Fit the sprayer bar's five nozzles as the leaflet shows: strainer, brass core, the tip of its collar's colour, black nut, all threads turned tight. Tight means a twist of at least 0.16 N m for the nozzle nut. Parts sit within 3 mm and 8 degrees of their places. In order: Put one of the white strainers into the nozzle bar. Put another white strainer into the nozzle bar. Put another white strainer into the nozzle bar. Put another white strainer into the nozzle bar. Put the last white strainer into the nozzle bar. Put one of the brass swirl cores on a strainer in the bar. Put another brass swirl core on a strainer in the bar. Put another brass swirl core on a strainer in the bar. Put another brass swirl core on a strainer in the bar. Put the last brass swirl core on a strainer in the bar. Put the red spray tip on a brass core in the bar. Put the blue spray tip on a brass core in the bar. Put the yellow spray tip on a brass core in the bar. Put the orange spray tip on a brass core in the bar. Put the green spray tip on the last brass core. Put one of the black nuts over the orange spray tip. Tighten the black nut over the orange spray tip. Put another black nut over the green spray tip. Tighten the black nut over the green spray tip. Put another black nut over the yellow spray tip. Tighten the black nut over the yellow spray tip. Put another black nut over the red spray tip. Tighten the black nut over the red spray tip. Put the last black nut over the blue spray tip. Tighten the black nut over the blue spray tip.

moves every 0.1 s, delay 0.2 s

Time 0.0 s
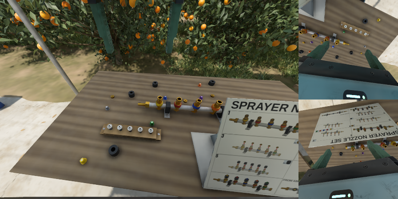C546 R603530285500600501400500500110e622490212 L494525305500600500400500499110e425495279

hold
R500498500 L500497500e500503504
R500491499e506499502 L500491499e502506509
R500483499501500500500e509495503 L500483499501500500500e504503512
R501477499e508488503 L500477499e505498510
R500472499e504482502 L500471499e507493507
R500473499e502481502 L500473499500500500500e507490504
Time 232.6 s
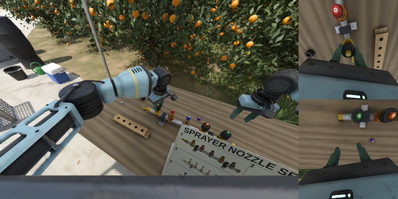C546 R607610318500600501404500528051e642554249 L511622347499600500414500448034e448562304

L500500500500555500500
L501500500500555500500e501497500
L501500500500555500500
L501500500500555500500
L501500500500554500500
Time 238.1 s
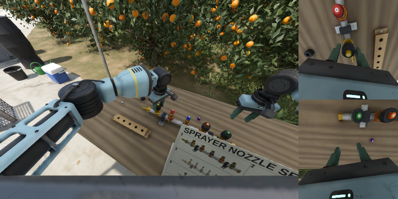C546 R607609318500600501404500528051e642554248 L511622346500600500424499435045e448562304

hold
L500500500500500500479
hold
hold
hold
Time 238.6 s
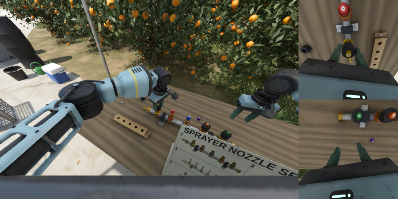C546 R607609318500600501404500528051e642554248 L511622346499600500428499431034e448562304

L500500500500512500500
L500500500500533500500
L500500500500548500500e499496500
L500500500500552500500
L500500500500553500500
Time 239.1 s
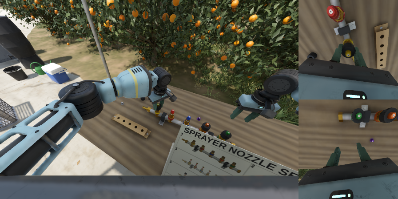C546 R607609318500600501404500528051e642554248 L511622346500600500410499456034e448562304

L500500501500554500500
L501500500500553500500e500497500
L501500500500553500500
L501500500500554500500
L501500500500554499500
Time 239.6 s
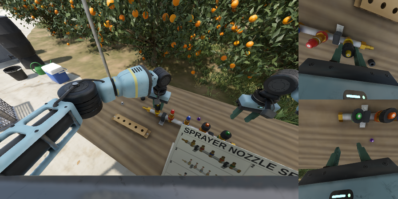C546 R607609318500600501404500528051e642554248 L511623347499600500413500550034e448561304

L501500500500553500500e500497500
L501500500500553500500
L501500500500553500500
L501500500500553500500
L501500500500554500500e501497500
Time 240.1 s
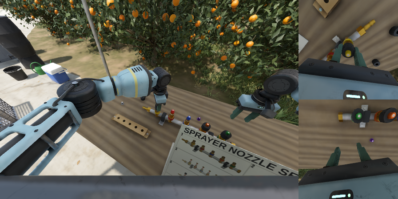C546 R607609318500600501404500528051e642554248 L511623347500600500494500600034e448560304

L501500499500554500500
L501500499500553500500
L501500499500553500500
L501500499500554500500e501498500
L501500499500554500500
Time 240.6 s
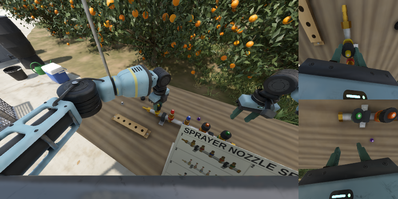C546 R607610318500600501404500528051e642554248 L511623347500600500580500560034e448560304

L501500499500548500500
L501500499500537500500
L500500499500526500500
L500500499500515500500
L500500500500500500500
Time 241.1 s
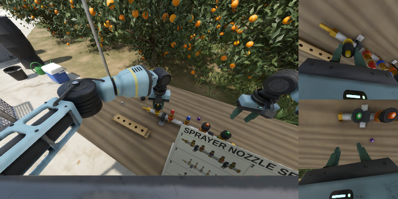C546 R607610318500600501404500528051e642554248 L511623347500600500598500482034e448560304

hold
hold
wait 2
R501499500500499500500 L500500500500499500516
R506495500500495500500
R512491500500491500500 L500499500500498500500
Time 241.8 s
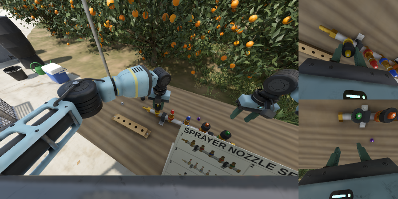C546 R607610318500600501404500528051e642554249 L511623347500600500598500478034e448560304

R520493499500487500500 L500492500500492500500
R525498499500485500500 L500484500500484500500
R522505499500487500500 L500476500500481500500
R514509500500490500500 L499473500500481500500
R507507500500494499500 L494475500500481500500
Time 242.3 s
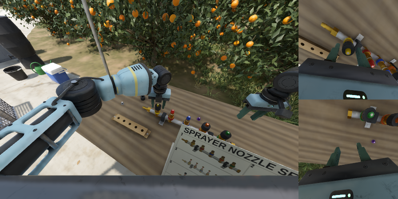C546 R615607318500600501400500510051e643553245 L511620347500600500600500491050e447559304

L485479499500480500500e484486503
R500500500 L472485498500477500500e470489503
L460490497500472500500e458494501
L452495496499468500500e451498498
L449497495499466500500e450498495
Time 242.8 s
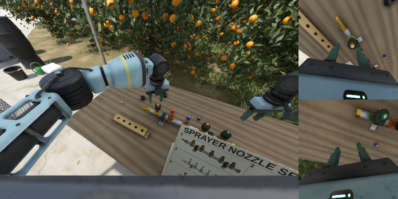C546 R619610318500600501400500500051e643554244 L505607346500600500596500528050e440552305

L449499495499466500500e451499492
L449498495500466500500e453499490
L449499495500466500500e455499487
L449499495500466500500
L449498496499466500500
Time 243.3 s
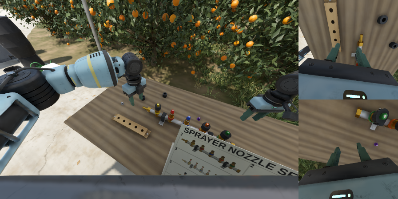C546 R619610318500600501400500500051e643554244 L478606344500600500562500579050e413551302

L449499496499466500500
L449498496500466500500
L449498495500466500500e464497477
L449499495499466500500e467496476
L449498495499466500500e470497476
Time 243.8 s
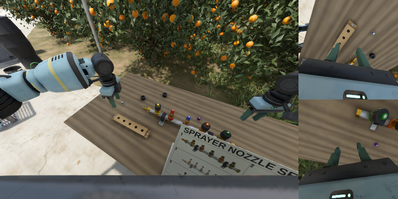C546 R619610318500600501400500500051e643554244 L451605341501600500503500600050e391552292

L449498496499466501500
R500500500 L450499495499467501500
L453500496500469500500
L458504496500472500500
L470510497500477500500
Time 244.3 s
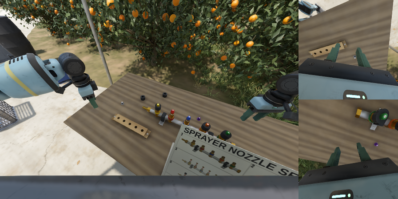C546 R619609318501600501400501500051e643553244 L423604338500600499443501582050e375550278

L483514498500483500500
L493510499500491501500
hold
L500500500500500500500
L500500500
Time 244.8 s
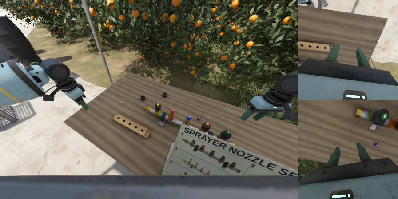C546 R619609318501600501400501500051e643553244 L409609336500600500417501556050e369553271

hold
B501500493
B502500482
B503500468
B504499456
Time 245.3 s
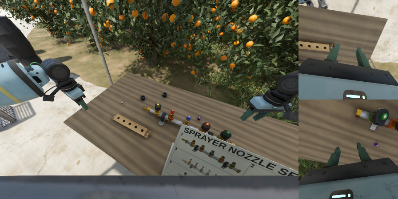C546 R619609318501600501400501500051e643554244 L409609336501600500417501556050e369553271

B506499445
B507499436
B507499430
B507499425
B507499423
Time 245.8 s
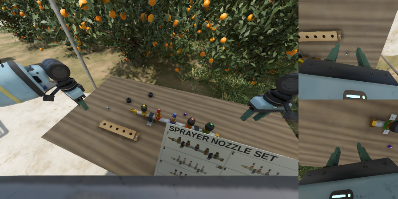C546 R619609318501600501400501500051e643553244 L409608336501600500417501556050e369553271

B508499423
B508498427
B507499432
B506499439
B505499448
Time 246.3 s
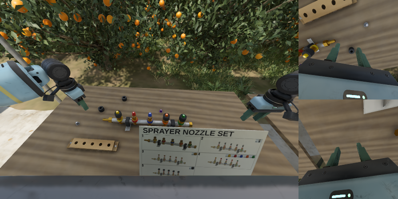C546 R619609318501600501400501500051e643553244 L409608336500600499417501556050e369553271

B504499459
B503500472
B501500485
hold
hold
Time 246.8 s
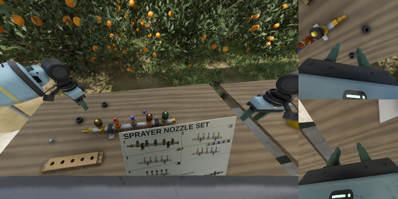C546 R619609318500600501400500500051e643553244 L409608336500600499417501556050e369553271

hold
hold
hold
hold
hold
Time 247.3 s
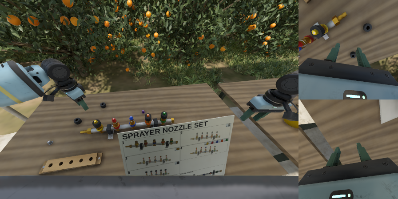C546 R619609318501600501400501500051e643553244 L409608336500600500417501556050e369553271

L496496500500493500500
L491494500500485500500
L484501499500479500500
L479512499500475500500
L476520499500471500500
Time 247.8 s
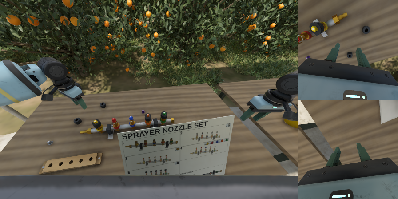C546 R619609318501600501400501500051e643553244 L407607336501600500410501543050e368552270

L476523499500469500500
L477523499500469500500
L477523499500469500500e496504493
L478524499500469501500
L478524499500469501500
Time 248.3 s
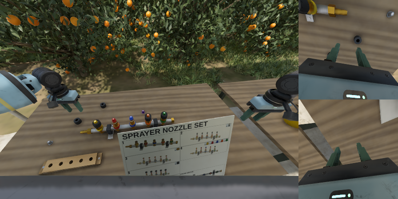C546 R619609318501600501400501500051e643553244 L394618335501600499401501490050e365556265

L481524499500471500500
L485522499501474500500
L491519499500480500500
L496515500500485500500
L499509500500492500500
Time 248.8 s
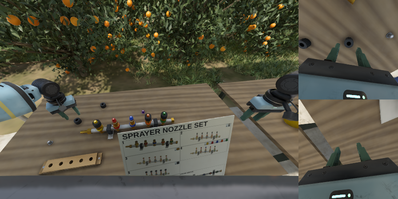C546 R619609318501600501400501500051e643554244 L384631335500600500420500441050e364559263

hold
L500500500
hold
L500501500
L500507501
L501514501
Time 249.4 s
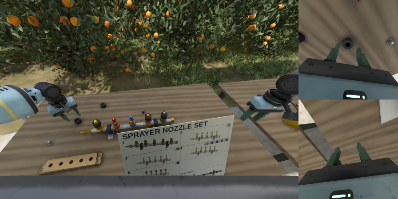C546 R619609318501600501400501500051e643554244 L384634335500600499426500433050e364561263

L501519501
L500519501e503504504
L500516500
L500512500
L500509500
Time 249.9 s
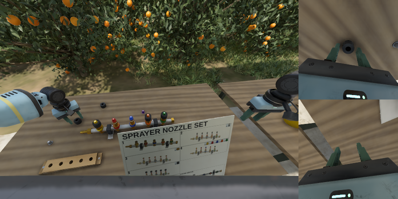C546 R619609318501600501400501500051e643553244 L384642335500600499426500433050e366563264

L500506500
L500503500
hold
hold
L500500500500500500460
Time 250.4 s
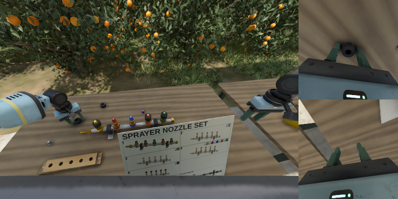C546 R619609318501600501400501500051e643553244 L384645335500600499426500433050e366565265

L500500500500500500460
L500500500500500500460
L500500500500500500466
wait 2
L500493500
L501485500500499500500
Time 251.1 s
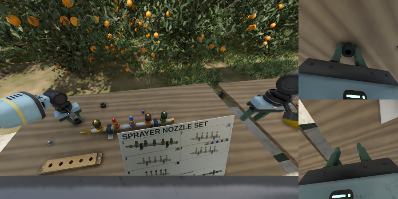C546 R619609318501600501400501500051e643553244 L384645335500600500426500433034e366565265

L507474499500496500500
L515467497500492500500
L528463494500490500500
L537463492500488500500e499487501
L542464491500487500500e502487506
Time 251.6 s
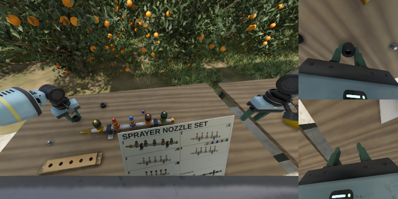C546 R619609318501600501400501500051e643553244 L386637335500600500429500430034e365562263

L543465491500487500500
L545466491500487500500
L546468491499487500500
L549475490499488500500
L551481489500488499500e515493521
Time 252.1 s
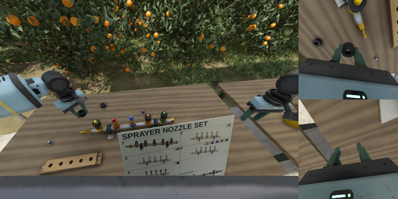C546 R619609318501600501400501500051e643553244 L409616330499600500448500414034e366556266

L554487488500487499500e519494524
L554492488500487500500e523497526
L551497489500488500500e525500526
L545500491500489499500e524502523
L533507493500491499500e518505516
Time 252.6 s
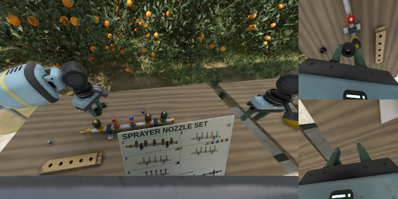C546 R619609318501600501400501500051e643553244 L437607324499600500469500405034e375553279

L521512495500494500500e512506510
L509510498500497500500
hold
L500500500
hold
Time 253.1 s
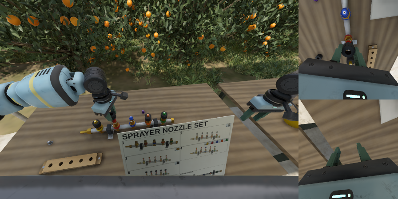C546 R619609318501600501400501500051e643554244 L452610321499600500482499402034e384555287

L500501500
L500506500
L500511499
L500515499
L500515500
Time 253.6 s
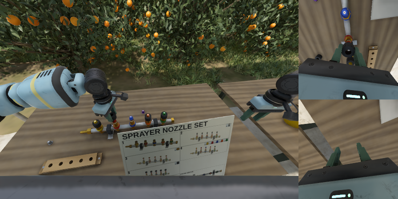C546 R619609318501600501400501500051e643553244 L452612321499600500483499401034e384555287

L500515500
L500514500
L500512500
L500510500
hold
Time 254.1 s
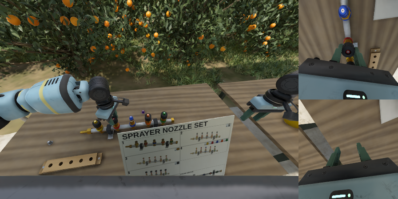C546 R619609318501600501400501500051e643553244 L452620321499600500483499401034e384559286

hold
hold
L501502500500522500500
L501502500500544500500e499496500
L501502500500554500500
L501502500500555500500
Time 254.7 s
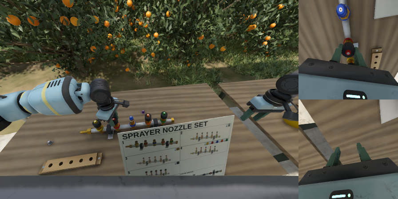C546 R619609318501600501400501500051e643553244 L452621321499600500472499404034e384561286

L501502500500555500500
L501502500499555500500e500496501
L501502500499555500500
L501502500500555500500
L501502500500555500500e501496501
